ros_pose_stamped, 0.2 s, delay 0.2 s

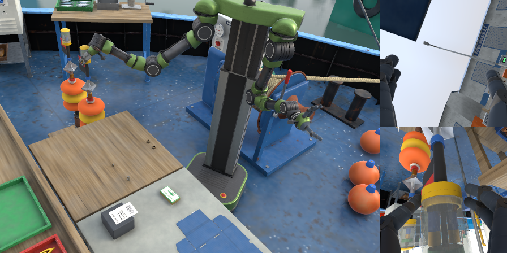R 337 -880 1155, 10 -61 -79, 99 14 2, 61, tips 0 -40 145, 12 39 147, -12 39 147. L 403 522 1298, 59 55 59, 43 40 -81, 126, tips 0 75 145, 12 -74 147, -12 -74 147. Base. Camera 1775 413 2178, -73 -28 -63, -43 90 10
right_pose: {position: {x: 0.3366, y: -0.8801, z: 1.1547}, orientation: {x: 0.624, y: 0.710, z: -0.206, w: 0.253}}
right_gripper: {position: 0.0613}
right_thumb: {thumb_x: 0.0000, thumb_y: -0.0395, thumb_z: 0.1454}
right_index: {index_x: 0.0115, index_y: 0.0392, index_z: 0.1467}
right_middle: {middle_x: -0.0115, middle_y: 0.0386, middle_z: 0.1466}
left_pose: {position: {x: 0.4033, y: 0.5223, z: 1.2980}, orientation: {x: -0.417, y: 0.182, z: -0.354, w: 0.817}}
left_gripper: {position: 0.1261}
left_thumb: {thumb_x: 0.0000, thumb_y: 0.0752, thumb_z: 0.1454}
left_index: {index_x: 0.0115, index_y: -0.0741, index_z: 0.1465}
left_middle: {middle_x: -0.0115, middle_y: -0.0741, middle_z: 0.1465}
base: {forward: 0.0000, left: 0.0000, turn_left: 0.000}

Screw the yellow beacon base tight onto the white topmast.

right_pose: {position: {x: 0.3316, y: -0.8813, z: 1.1570}, orientation: {x: 0.179, y: 0.927, z: -0.064, w: 0.324}}
right_gripper: {position: 0.0616}
right_thumb: {thumb_x: 0.0000, thumb_y: -0.0391, thumb_z: 0.1453}
right_index: {index_x: 0.0115, index_y: 0.0399, index_z: 0.1468}
left_pose: {position: {x: 0.4021, y: 0.5228, z: 1.2982}, orientation: {x: -0.418, y: 0.181, z: -0.354, w: 0.817}}
base: {forward: -0.0001, left: 0.0001, turn_left: 0.000}
